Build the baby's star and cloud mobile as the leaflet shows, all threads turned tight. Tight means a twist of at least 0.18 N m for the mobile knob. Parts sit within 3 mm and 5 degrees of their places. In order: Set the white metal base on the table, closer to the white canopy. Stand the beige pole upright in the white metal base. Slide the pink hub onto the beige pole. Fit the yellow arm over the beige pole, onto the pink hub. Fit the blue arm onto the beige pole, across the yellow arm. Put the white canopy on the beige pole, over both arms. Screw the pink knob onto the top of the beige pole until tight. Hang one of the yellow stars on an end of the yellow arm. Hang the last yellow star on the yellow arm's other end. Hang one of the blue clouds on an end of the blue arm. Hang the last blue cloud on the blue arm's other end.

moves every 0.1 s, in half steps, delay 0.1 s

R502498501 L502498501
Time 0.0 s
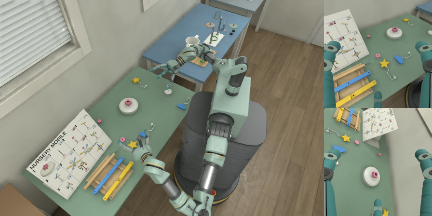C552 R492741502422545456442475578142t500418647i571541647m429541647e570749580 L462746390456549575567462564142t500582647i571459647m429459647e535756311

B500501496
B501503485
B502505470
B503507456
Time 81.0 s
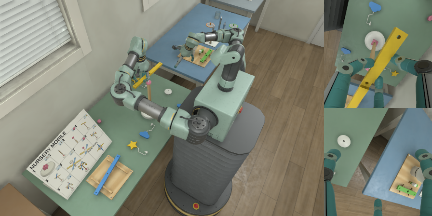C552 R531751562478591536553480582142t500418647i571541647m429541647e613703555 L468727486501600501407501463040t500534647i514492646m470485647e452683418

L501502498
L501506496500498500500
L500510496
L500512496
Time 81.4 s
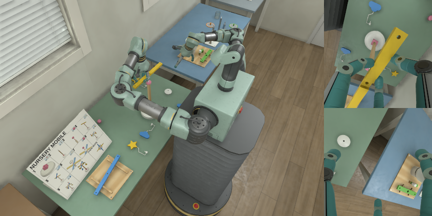C552 R531751562478591536553480582142t500418647i571541647m429541647e613703555 L468727486501600501407501463040t500534647i514492646m470485647e451684418

L500514496
L501516496
L501518496
L501524496
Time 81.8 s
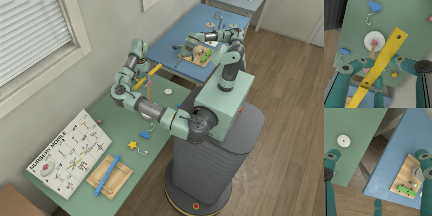C552 R531751562478591536553480582142t500418647i571541647m429541647e613703555 L467731486501600501407501462040t500534647i514492646m470485647e451687418

L501530496
L501534496
L501534496
L501528496
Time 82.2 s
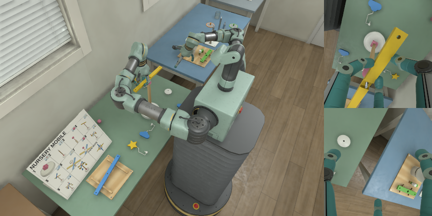C552 R531751562478591536553480582142t500418647i571541647m429541647e613703555 L468736486501600501407501462040t500534647i514492646m470485647e451691418

L501520496
L501510498
hold
hold
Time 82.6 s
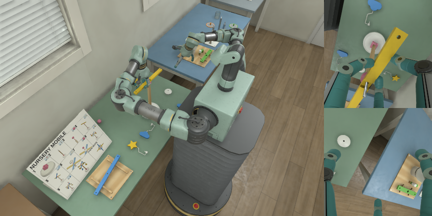C552 R531751562478591536553480582142t500418647i571541647m429541647e613703555 L467740486501600501407501462040t500534647i514492646m470485647e451693418

hold
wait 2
L500496494
hold
hold
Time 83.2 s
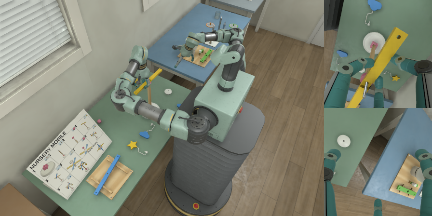C552 R531751562478591536553480582142t500418647i571541647m429541647e613703555 L467740486501600501407501462040t500534647i514492646m470485647e451693417

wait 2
L501498496t500499500i496503498m502499500
Lt500501500i499500500m501500500
Lt500502500i501499500m499499500
Lt500503500i502499500m497498500
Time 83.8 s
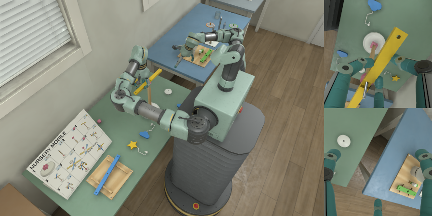C552 R531751562478591536553480582142t500418647i571541647m429541647e613703555 L467740485501600501407501462041t500534647i515491647m470485647e451693417

Lt500504500i503498500m496497500
Lt500507500i511494500m494495500
Lt500508500i520489500m493494500
Lt500504500m497496500
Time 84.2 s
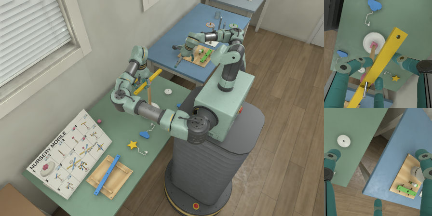C552 R531751562478591536553480582142t500418647i571541647m429541647e613703555 L467740485501600501407501462058t500542647i525486647m464481647e451693417

Lt500500499m500498500
hold
Lt500499500
hold
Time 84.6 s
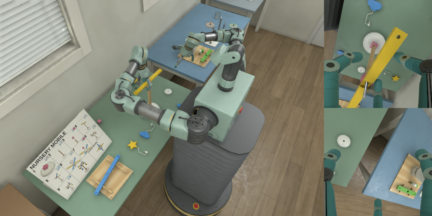C552 R531751562478591536553480582142t500418647i571541647m429541647e613703555 L467740485501600501407501462068t500542647i536479647m463479647e451693417

hold
L499496497
L498488499
L498474499
L497456497
L492438493
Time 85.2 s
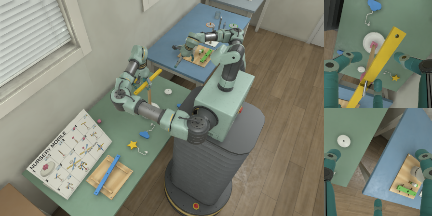C552 R531751562478591536553480582142t500418647i571541647m429541647e613703555 L467738486501600501407501462068t500542647i536479647m463479647e451690417

L481432476503504503500e494462483
L466440453510508508500
L451462431516514514500
L440488416522518521500
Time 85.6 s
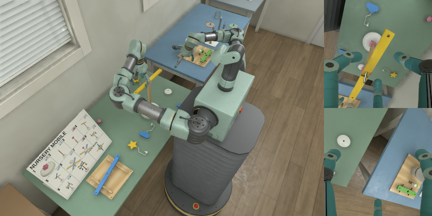C552 R531751562478591536553480582142t500418647i571541647m429541647e613703555 L463728481498600504406500465068t500542647i536479647m463479647e448685410

L435512405524520528500
L435530401522520532500
L436540397519520535500
L439546396513520535500
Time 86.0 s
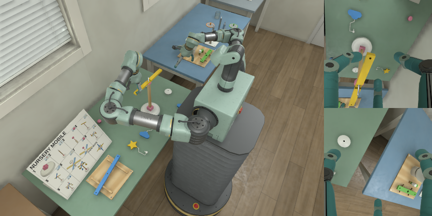C552 R531751562478591536553480582142t500418647i571541647m429541647e613703555 L451730466483597519404488476068t500542647i536479647m463479647e441690386

L439550394505518532500
L440552392498518527500
L440556392492516521500
L442558393489516517500
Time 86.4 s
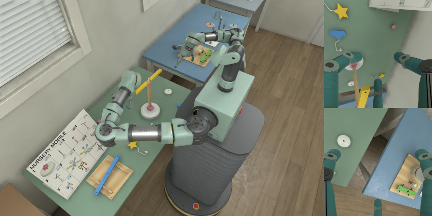C552 R531751562478591536553480582142t500418647i571541647m429541647e613703555 L439740446467591524406469487068t500542647i536479647m463479647e441696364

L444560392484514513500
L448560393483514511500
L451562392481514510500
L453564393481514510500
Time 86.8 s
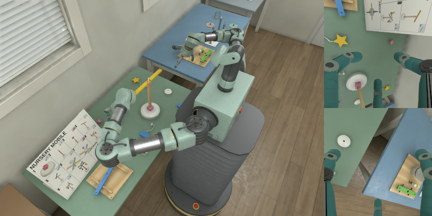C552 R531751562478591536553480582142t500418647i571541647m429541647e613703555 L430749430463591520407463497068t500542647i536479647m463479647e446700346

L455566391482514508500
L457566392480514508500
L461568392481514506500
L463570392482514504500
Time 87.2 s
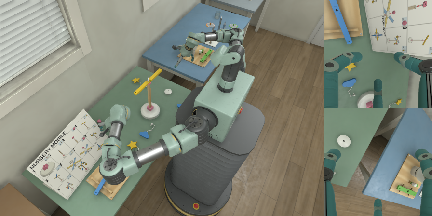C552 R531751562478591536553480582142t500418647i571541647m429541647e613703555 L422761411460591513410459510068t500542647i536479647m463479647e452702332

L466572391481514499500
L470572393481514493500
L472574393482514485500
L475576397484514475500
